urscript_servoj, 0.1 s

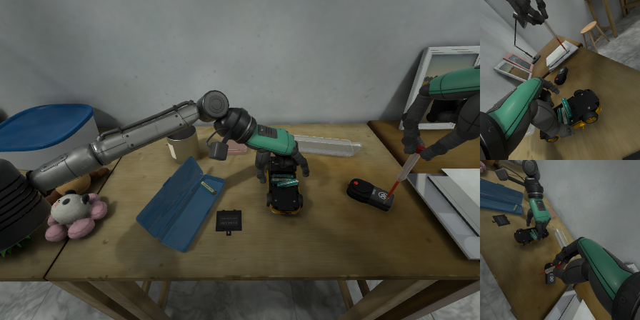R joints 89 77 -45 126 92 -79 16, 478 -230 224, 2 -1 -100, 85 52 1, 3, tips 15 38 125, 24 56 126, 6 56 125, -10 43 56, -22 42 51. L joints 90 29 -74 85 108 -55 -46, 564 -58 69, 2 -25 -97, -1 97 -25, 55, tips 15 1 124, 15 -95 125, 6 -44 74, -10 -40 66, -21 -39 59. Torso joints 122. Base. Head 5 25. Camera 222 7 419, 74 7 -67, 8 -100 -2
servoj([1.5519, 1.3515, -0.7778, 2.1911, 1.6006, -1.3763, 0.2823]) # right
rq_move(248) # right
set_thumb([0.015, 0.038, 0.125]) # right
set_index([0.024, 0.056, 0.126]) # right
set_middle([0.006, 0.056, 0.125]) # right
set_ring([-0.010, 0.043, 0.056]) # right
set_little([-0.022, 0.042, 0.051]) # right
servoj([1.5636, 0.5029, -1.2933, 1.4784, 1.8771, -0.9540, -0.8003]) # left
rq_move(109) # left
set_thumb([0.015, 0.001, 0.124]) # left
set_index([0.015, -0.095, 0.125]) # left
set_middle([0.006, -0.044, 0.074]) # left
set_ring([-0.010, -0.040, 0.066]) # left
set_little([-0.021, -0.039, 0.059]) # left
set_torso([0.122])
set_base([0.000, 0.000, 0.0000])
set_head([0.0806, 0.4292])

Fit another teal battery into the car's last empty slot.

rq_move(255) # right
set_thumb([0.017, 0.048, 0.122]) # right
set_index([0.022, 0.049, 0.123]) # right
set_middle([0.006, 0.052, 0.123]) # right
set_ring([-0.011, 0.042, 0.056]) # right
set_little([-0.021, 0.041, 0.052]) # right
servoj([1.5414, 0.5076, -1.2927, 1.4780, 1.8731, -0.9405, -0.8184]) # left
rq_move(110) # left
set_index([0.015, -0.095, 0.126]) # left
set_base([0.000, 0.000, -0.0001])
set_head([0.0777, 0.4292])
